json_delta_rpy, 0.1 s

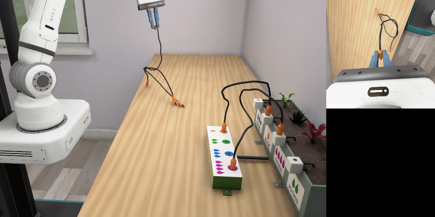R 414 418 304, 19 -12 -97, -93 -34 -14, 12. Base. Camera 544 -823 464, -7 91 -41, 100 8 0

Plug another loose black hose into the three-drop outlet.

{"arm": {"position": {"x": 1.2, "y": -1.9, "z": 0.4}, "grip": 0.00}}
